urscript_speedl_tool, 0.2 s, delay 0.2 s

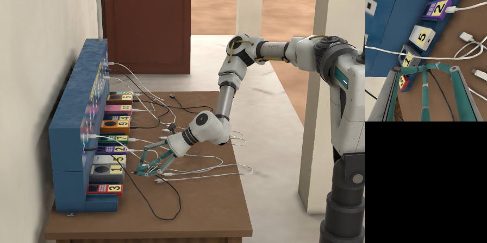R -145 998 1838, -80 60 0, 60 80 0, 1, tips 0 -3 196, 8 2 199, -9 2 199. Base. Camera 1052, 0 40 91, 100 0 0

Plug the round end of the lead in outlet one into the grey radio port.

speedl(in_tool([-0.017, -0.011, 0.013, 0.00, 0.00, 0.00]), a=5)
rq_move(236)
set_thumb([0.000, 0.000, 0.000])
set_index([0.000, 0.000, 0.000])
set_middle([0.000, 0.000, 0.000])
set_base([0.000, 0.000, 0.00])
